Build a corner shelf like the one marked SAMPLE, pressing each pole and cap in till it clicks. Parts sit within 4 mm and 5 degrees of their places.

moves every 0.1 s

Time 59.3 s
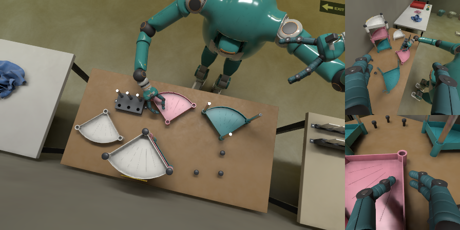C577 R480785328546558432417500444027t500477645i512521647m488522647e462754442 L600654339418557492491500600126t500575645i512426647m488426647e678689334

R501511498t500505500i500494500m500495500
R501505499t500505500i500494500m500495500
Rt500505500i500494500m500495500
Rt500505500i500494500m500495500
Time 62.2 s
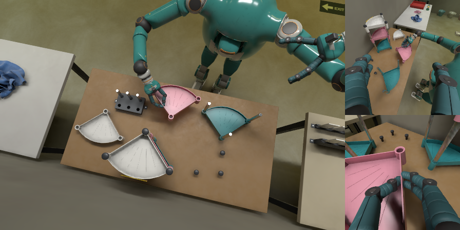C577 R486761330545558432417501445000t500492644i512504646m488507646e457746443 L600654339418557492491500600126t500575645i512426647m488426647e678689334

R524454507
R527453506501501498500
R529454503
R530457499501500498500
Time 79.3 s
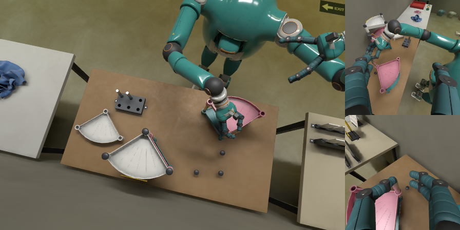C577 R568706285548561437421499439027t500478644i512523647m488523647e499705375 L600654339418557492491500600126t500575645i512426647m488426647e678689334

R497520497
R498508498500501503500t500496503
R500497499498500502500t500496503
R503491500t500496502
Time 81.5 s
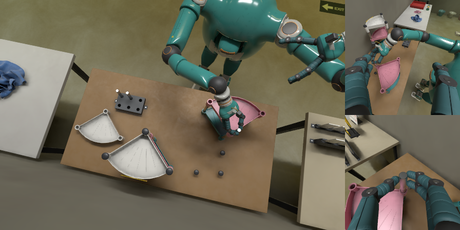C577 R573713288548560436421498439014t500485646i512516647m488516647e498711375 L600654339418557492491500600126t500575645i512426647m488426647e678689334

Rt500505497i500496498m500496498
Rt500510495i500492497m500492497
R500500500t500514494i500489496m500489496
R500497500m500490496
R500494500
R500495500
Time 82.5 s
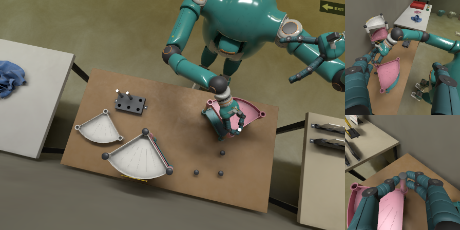C577 R573712288548560436421497439012t500486645i512515646m488515646e498710375 L600652339418557492491500600126t500575645i512426647m488426647e678688334

R500505500t500499500i500501500m500501500 L497481507
R499502501t500498500i500502500m500502500e500501500 L496477511e496476506
R498494503t500496500i500503500m500503500 L496477513e497477507
R496486506t500496500i500504500m500504500 L497479512
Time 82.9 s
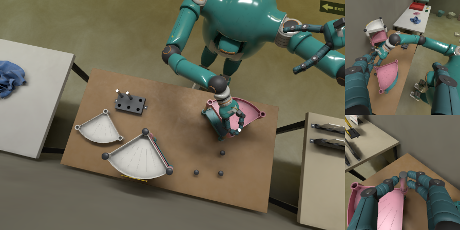C577 R572711289548560436421498439018t500483646i512518647m488517646e498710375 L599643344419558492491500600126t500575645i512426647m488426647e675678336

R494484507t500488500i500512500m500511500 L497485509
R492485507t500487500i500515499m500512500 L498490506
R485495509t500489500i500510500 L499496502
R477502512i500504500
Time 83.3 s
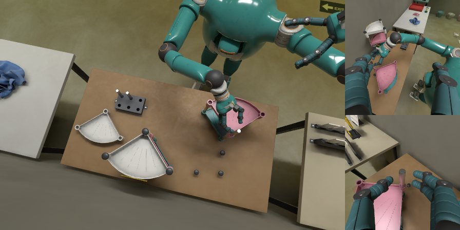C577 R567706293547560436421497439043t500470646i512531647m488529647e494708377 L598639346419558492491500600126t500575645i512426647m488426647e672674336

R467509517500501500500
R460513520i500499500
R456515522500501500500
R455515522500502500500
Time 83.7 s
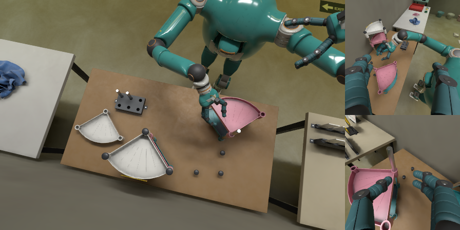C577 R549712302546560434419497441044t500469646i512531647m488530647e479714386 L598639346418557492491500600126t500575645i512426647m488426647e672674336

R455516522500503500500
R455517522500503500500
R455517523500504500500
R454517522500505500500e476515539
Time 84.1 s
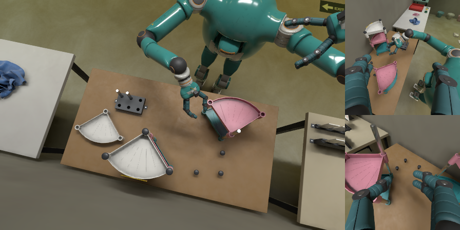C577 R529719311542559431416497446044t500469646i512531647m488530647e465720402 L598639346418557492491500600126t500575645i512426647m488426647e672674336

R455518522500506500500
R455518522500507499500
R455518523500508499500
R455517523500509500500
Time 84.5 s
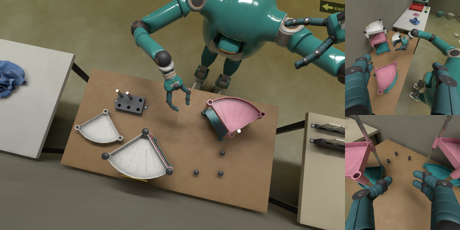C577 R508727320535558427410497456044t500469646i512531647m488530647e456725420 L598639346418557492491500600126t500575645i512426647m488426647e673674336

R455518523500511500500
R456518523499512500500
R457519523499513500500
R457520522499514500500
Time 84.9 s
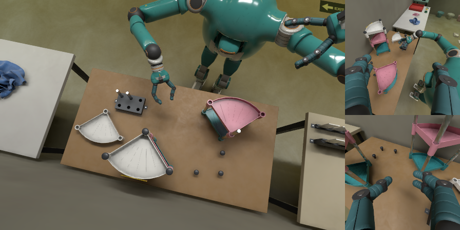C577 R489735330520557421404497473044t500469646i512531647m488530647e451726440 L598639346418557492491500600126t500575645i512426647m488426647e673674336

R457520522499515500500
R457520523499516500500
R458520523499517499500
R458520522498518499500e503505532
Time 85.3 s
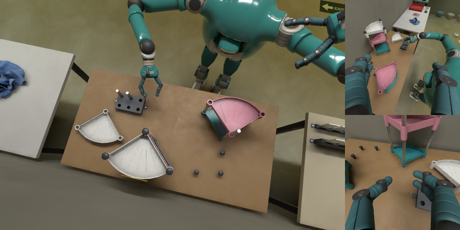C577 R469744340501555417400498498044t500469646i512530647m488530647e450725458 L598639346418557492491500600126t500575645i512426647m488426647e673674336

R458521521498518500500e505509528
R457522521499518500500e506510525
R457520520499517500500
R459522519499516500500
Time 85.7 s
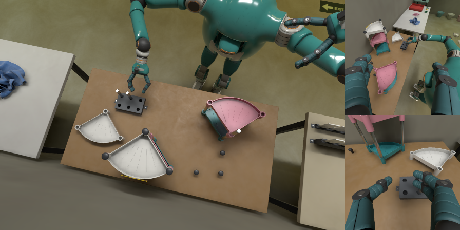C577 R450753348479554418403499524044t500469646i512530647m488530647e452728469 L598639346418557492491500600126t500575645i512426647m488426647e673674336

R464519516499513500500
R471516513500510500500
R479512507500507500500
R487509503500504500500
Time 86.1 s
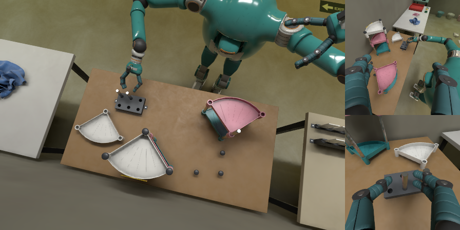C577 R438759353469553421407500537044t500469646i512530647m488530647e454733474 L598639346418557492491500600126t500575645i512426647m488426647e673674336

R494505501
R499502500
hold
hold
hold
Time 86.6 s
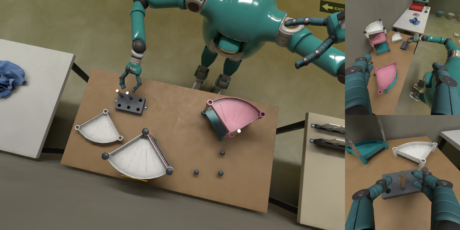C577 R437760353468553421407500537044t500469646i512530647m488530647e455734474 L598639346419557492491500600126t500575645i512426647m488426647e673674336

hold
R497507494t500505500i500496500m500496500
R495513489i500495500m500495500
R495514488t500505500i500495500m500495500
R496510491t500505500i500495500m500495500
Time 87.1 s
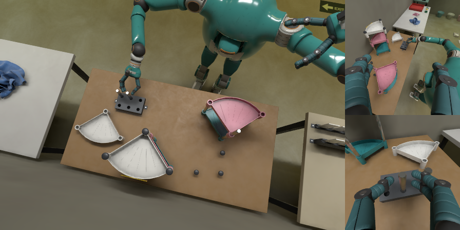C577 R436764349468553421407500537036t500474646i512526647m488526647e455737470 L598639346419557492491500600126t500575645i512426647m488426647e673674336

R498505496t500505500i500495500m500495500
R499502499t500505500i500495500m500495500
Rt500505500i500495500m500495500
R500500500t500505500i500495500m500495500
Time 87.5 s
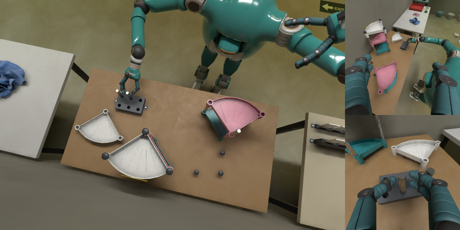C577 R435766348468553421407500537025t500479646i512521647m488520647e455739469 L598639346418557492491500600126t500575645i512426647m488426647e673674336

Rt500505500i500495500m500495500
Rt500505500i500495500m500495500
Rt500505500i500495500m500495500
Rt500505500i500495500m500495500
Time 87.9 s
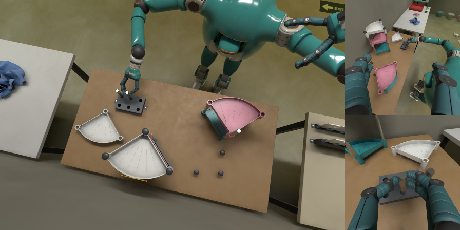C577 R435766348468553421407500537015t500484646i512516647m488516647e455739469 L598639346418557492491500600126t500575645i512426647m488426647e673674336

Rt500502499i500499499m500499499
Rt500507497i500495498m500495498
Rt500513494i500490496m500491496
R500498500t500517492i500487495m500487495
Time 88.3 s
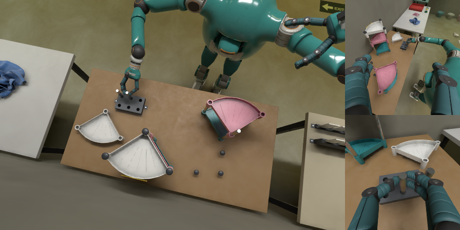C577 R435766348468553422407500537012t500486645i512515647m488515646e455739469 L598639346419557492491500600126t500575645i512426647m488426647e673674336

R500491500t500515493
R500482500t500515493i500487495m500487495
R499475500
R500473499
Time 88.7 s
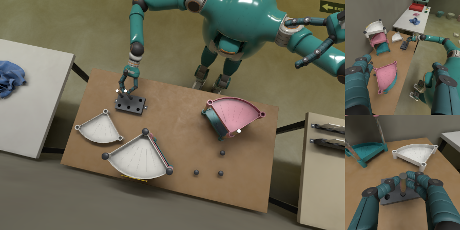C577 R435757348468553421407500537011t500487645i512515647m488514646e454734469 L598639346418557492491500600126t500575645i512426647m488426647e673674336

R506476498500499500500
R513481497500496500500
R523482494500492500500
R533480492500488500500
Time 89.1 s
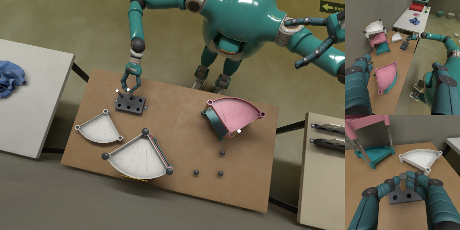C577 R443749346475553419404500529011t500487645i512515647m488514646e452729468 L598639346419557492491500600126t500575645i512426647m488426647e673674336

R538479491500484500500
R540478490500482500500
R540479489500482500500
R539480489500482500500
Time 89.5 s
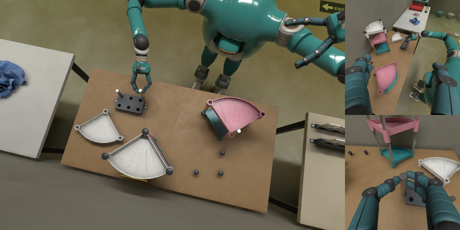C577 R461739342497553416400499503011t500487645i512515647m488514646e450722465 L598639346419557492491500600126t500575645i512426647m488426647e673674336

R538481490500481500500
R537481490500481500500
R537481490500481499500
R538480489500482499500
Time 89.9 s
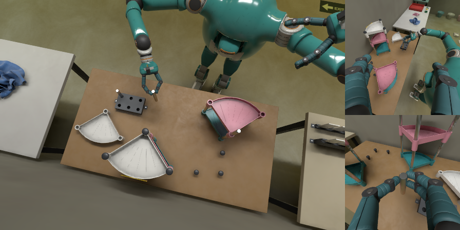C577 R478731338521554418403499475011t500487645i512515647m488514646e449719458 L598639346419557492491500600126t500575645i512426647m488426647e673674336

R539480489501482500500
R540479489501481500500
R541477488500481500500
R542476487500482500500
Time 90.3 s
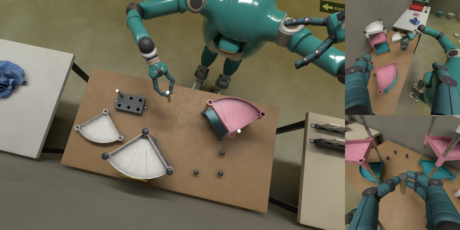C577 R497722334542555428414499449011t500487645i512515647m488514646e449721443 L598639346419558492491500600126t500575645i512426647m488426647e673674336

R543474487500482500500
R543472488500483499500
R542470488500484500500
R542469488500486500500
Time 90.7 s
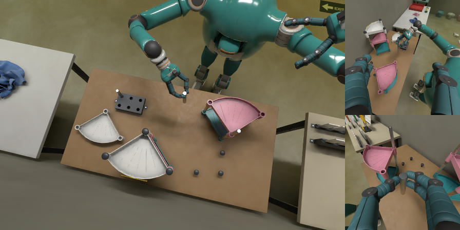C577 R516709329559555441430498429011t500487645i512515647m488514646e454719423 L598639346419558492491500600126t500575645i512426647m488426647e673674336

R544472488500487500500
R546477489500488500500
R549483490500489500500
R551489490500490500500
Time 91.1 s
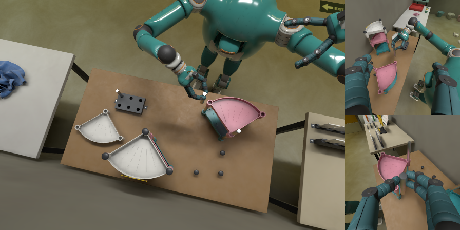C577 R537700325568556453444499417011t500487645i512515647m488514646e462713405 L598639346419558492491500600126t500575645i512426647m488426647e673674336

R552493490500492500500
R553495491500493499500
R553497491500494499500
R552498490500494500500
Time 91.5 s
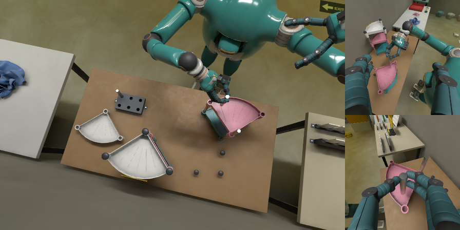C577 R560698321573556461453499412011t500487645i512515647m488514646e474710391 L598639346419558492491500600126t500575645i512426647m488426647e673674336

R552498491500495500500
R553499491500496500500
R553499491499497500500
R553500491499497500500
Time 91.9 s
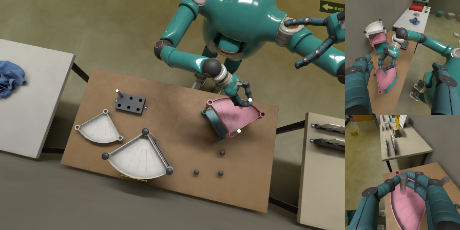C577 R584698318575556465459499409011t500487645i512515647m488514646e489707380 L598639346419558492491500600126t500575645i512426647m488426647e673674336

R552501491500498500500
R551501491500498500500
R547502492
R541504494
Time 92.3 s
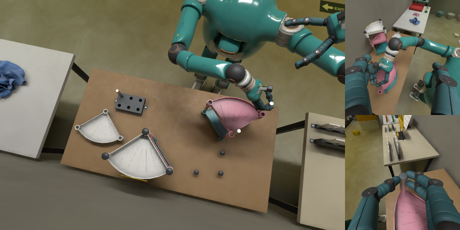C577 R606699314576556468461499408011t500487645i512515647m488514646e506703373 L598639346419557492491500600126t500575645i512426647m488426647e673674336

R530506495t500514494i500486494
R519507497
R508509499
R502509500
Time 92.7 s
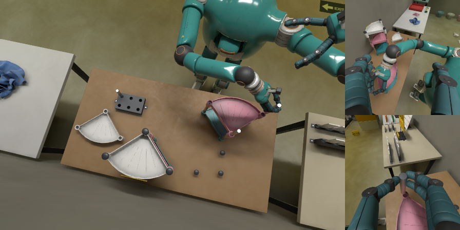C577 R613702314576556467461499408011t500487645i512514646m488514646e513703371 L598639346419557492491500600126t500575645i512426647m488426647e673674336

R499506500
hold
R500500500500499500500
R500500500
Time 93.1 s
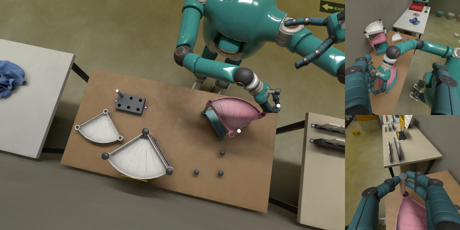C577 R613703313576556468462499408011t500487645i512514646m488514646e512704371 L598639346418557492491500600126t500575645i512426647m488426647e673674336

hold
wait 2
R498501498500500502500
R497503496500500504500
R498507497
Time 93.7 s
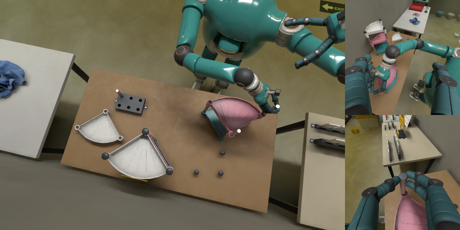C577 R612704313575558468462498408011t500487645i512514646m488514646e513703371 L598639346419557492491500600126t500575645i512426647m488426647e673674336

R500510499
R500512500
R500512500
R500512500
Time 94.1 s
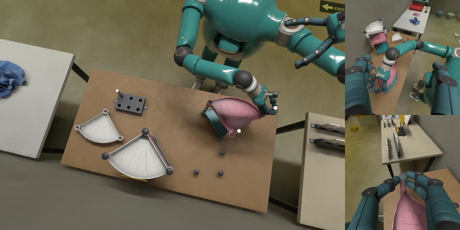C577 R612709312575559468462498408011t500487645i512514646m488514646e512706371 L598639346419557492491500600126t500575645i512426647m488426647e673674336

R500511501
hold
R500502500
hold
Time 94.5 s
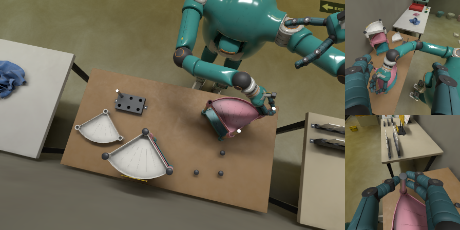C577 R612712312575558468462498408011t500487645i512514646m488514646e512708371 L598639346418557492491500600126t500575645i512426647m488426647e673674336

R500500500
Rt500511496i500490496m500490496
R500500500t500504499i500497499m500497499
R500501500t500499500i500501500m500501500
Rt500498500i500502500m500502500
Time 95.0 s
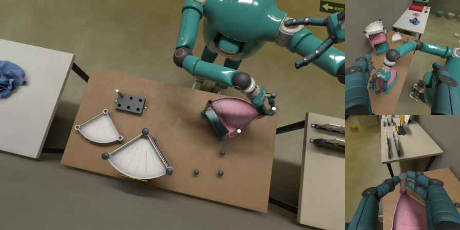C577 R612712312575558468462498408013t500485646i512515647m488515646e512708371 L598639346419557492491500600126t500575645i512426647m488426647e673674336

Rt500497499i500503500m500503500
Rt500496500i500504500m500504500
R500497500t500492500i500507500m500507500
R500485500i500505500
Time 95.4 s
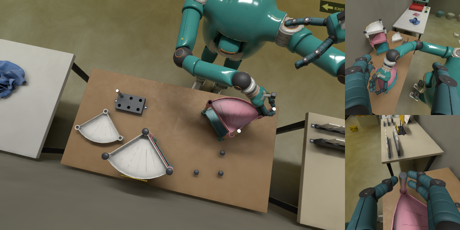C577 R612712312575558468462498408022t500481645i512519647m488519646e512708371 L598639346419557492491500600126t500575645i512426647m488426647e673674336

R499474498
R496477493
R494488487
R494498488
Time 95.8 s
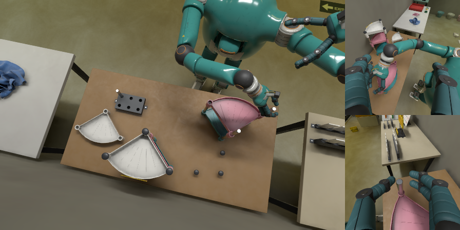C577 R610703310574559468462498407030t500476645i512522647m488523646e514702371 L598639346418557492491500600126t500575645i512426647m488426647e673674336

R496504491
R497510495500501501500
R498514498501501502500
R498515499501500502500
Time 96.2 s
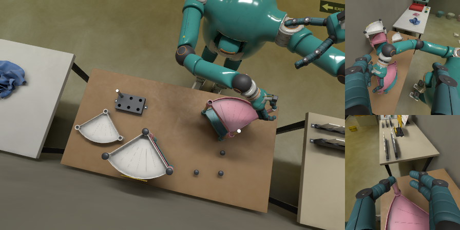C577 R609706307574559468462498408029t500477645i512523647m488523646e514703370 L598639346419557492491500600126t500575645i512426647m488426647e673674336

R498518498502500503500
R498519497
R499516497t500496502
R499506498499500502500
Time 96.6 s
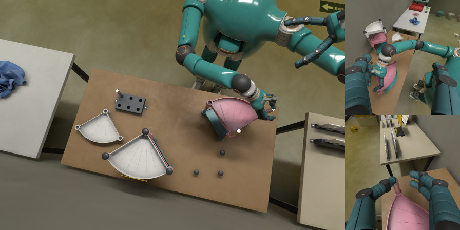C577 R609706307574559469462500408028t500478644i512523647m488523646e514703370 L598640346419557492491500600126t500575645i512426647m488426647e673674336

R501495499497500501500t500496502
R503490501t500496502
R504488505498500500500t500498501
R506495512t500501500
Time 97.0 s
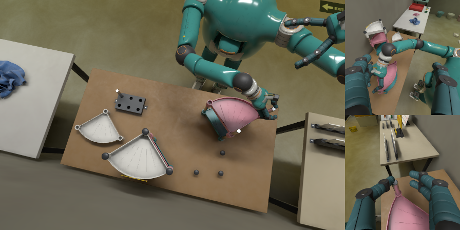C577 R610703308574559468462497408032t500474646i512523647m488523646e514702370 L598639346418557492491500600126t500575645i512426647m488426647e672674336

R507505516
R505520511
R501531505
R500523501
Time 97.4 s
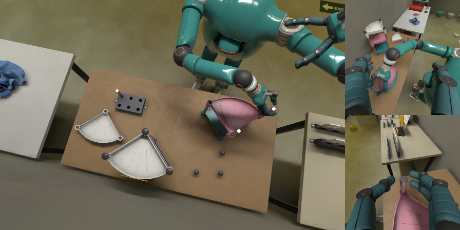C577 R612710313574558467461497408030t500475646i512523647m488523646e511707371 L598639346418557492491500600126t500575645i512426647m488426647e673674336

R500509500
hold
hold
hold
Rt500505499i500496500m500496500
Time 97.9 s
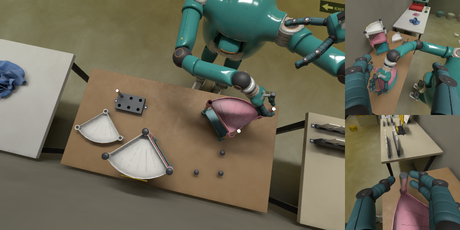C577 R612713313574558467462497408030t500476646i512523647m488523646e511708371 L598639346418557492491500600126t500575645i512426647m488426647e673674336

R500501500t500506499i500495500m500495500
Rt500506500i500495500
Rt500505500i500495500m500495500
Rt500504500i500495500m500495500
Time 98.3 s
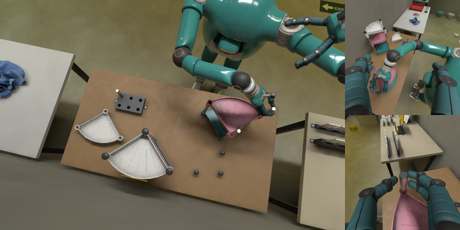C577 R612713313574558467462497408019t500482646i512518647m488518646e511708371 L598639346418557492491500600126t500575645i512426647m488426647e673674336

Rt500505500i500499500m500495500
Rt500505500m500495500
Rt500500501m500495500
Rt500502499i500495499m500497499
